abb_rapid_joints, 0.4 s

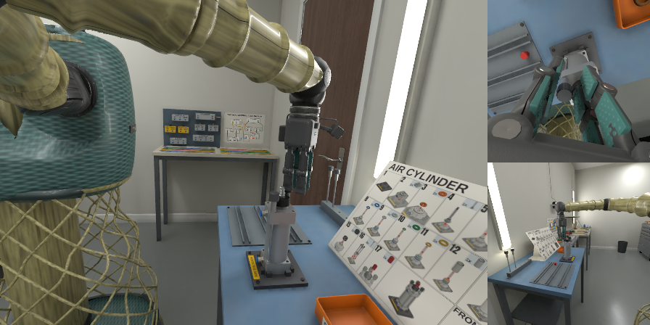R joints 111 67 70 111 97 86 79, 676 -393 221, 0 0 -100, -60 -80 0, 26. Torso joints 711. Base. Camera 471 -862 376, 16 96 -22, 99 -15 6
MoveAbsJ [110.8,66.8,69.6,110.7,96.9,86.0,79.1], vmax, fine, tool0;
g_MoveTo 25.8;
Set_torso [711.1];
Set_base [0.0,0.0,0.0];

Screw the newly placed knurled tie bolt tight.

MoveAbsJ [109.3,65.4,71.2,110.7,96.8,86.5,31.8], vmax, fine, tool0;
